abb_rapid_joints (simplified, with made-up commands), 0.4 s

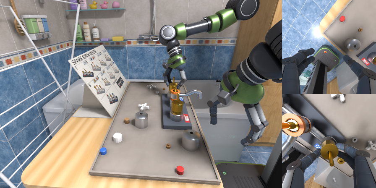R joints -10 21 57 28 -102 52, 529 -97 104, 4 -6 -100, 75 -66 7, 35, tips 0 -27 145, 12 26 146, -12 26 146. L joints 24 -9 100 39 -82 102, 419 295 143, 0 0 -100, 61 -79 0, 74, tips 0 46 145, 12 -45 146, -12 -45 147. Torso joints 832. Base. Camera 606 650 406, 11 -90 -43, -99 -11 -3
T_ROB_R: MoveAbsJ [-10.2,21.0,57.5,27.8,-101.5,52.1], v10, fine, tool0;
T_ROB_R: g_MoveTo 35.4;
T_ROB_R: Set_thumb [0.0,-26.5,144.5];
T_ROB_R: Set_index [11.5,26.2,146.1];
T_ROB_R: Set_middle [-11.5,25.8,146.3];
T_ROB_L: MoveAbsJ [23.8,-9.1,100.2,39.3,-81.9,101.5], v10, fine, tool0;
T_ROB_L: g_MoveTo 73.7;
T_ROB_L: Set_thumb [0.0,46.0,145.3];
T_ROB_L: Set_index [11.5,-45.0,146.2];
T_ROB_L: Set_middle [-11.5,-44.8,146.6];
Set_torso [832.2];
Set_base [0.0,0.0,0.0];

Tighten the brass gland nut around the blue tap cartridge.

T_ROB_R: MoveAbsJ [-9.2,9.8,73.3,34.4,-67.7,109.4], v200, fine, tool0;
T_ROB_R: g_MoveTo 20.5;
T_ROB_R: Set_thumb [0.0,-1.5,135.5];
T_ROB_R: Set_index [11.5,6.1,140.1];
T_ROB_R: Set_middle [-11.5,7.1,140.9];
T_ROB_L: MoveAbsJ [23.7,-9.1,100.2,39.2,-81.8,101.6], v10, fine, tool0;
T_ROB_L: g_MoveTo 73.8;
T_ROB_L: Set_thumb [0.0,46.1,144.8];
T_ROB_L: Set_index [11.5,-45.4,146.1];
T_ROB_L: Set_middle [-11.5,-45.5,146.4];
Set_base [0.0,-0.1,0.0];
